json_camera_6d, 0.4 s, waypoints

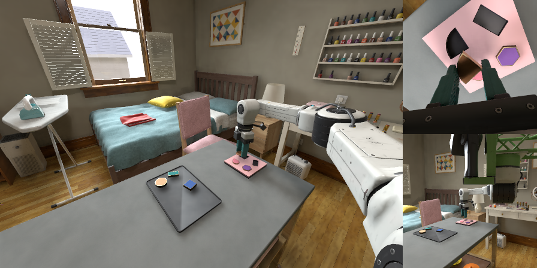R 201 89 772, 0 90 43, 28 42 -87, 38. Base. Camera 483, 0 -90 -44
{"arm": {"position": [0.201, 0.089, 0.772], "rotation": [0.961, -0.119, 0.250, 0.277, 0.418, -0.865], "gripper": 0.038}, "base": [0.000, 0.000, 0.000]}

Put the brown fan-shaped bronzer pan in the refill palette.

{"arm": {"position": [0.224, 0.081, 0.796], "rotation": [1.000, -0.013, 0.019, 0.023, 0.440, -0.898], "gripper": 0.033}, "base": [0.000, 0.000, 0.000]}
